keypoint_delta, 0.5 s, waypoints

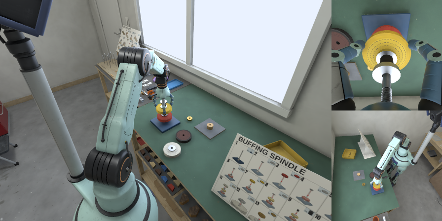R -54 687 932, 0 100 0, -6 0 100, 93, tips 0 -55 147, 48 27 147, -47 26 147. Base. Camera 824, -4 61 79, 100 6 0

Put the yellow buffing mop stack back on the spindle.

R500499500495500481504500519t500488500i510506500m490506499 B500500500
